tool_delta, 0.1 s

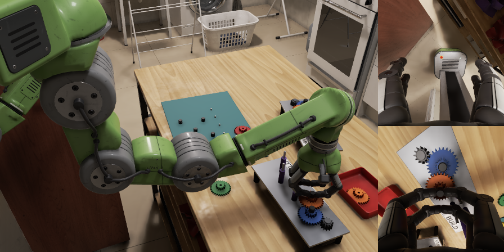R 277 677 604, 0 100 0, -99 0 15, 8, tips 18 -13 130, 18 11 130, -18 6 130, -18 -6 130. L -365 656 902, 0 100 0, 90 0 -44, 126, tips 18 74 147, 18 -74 147, -18 -74 147, -18 74 147. Base. Camera 762, -2 61 79, 100 4 0

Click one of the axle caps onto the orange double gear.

R500500495500500500492t500509495i500486493m500487492r500512492 L500501500 B500500500
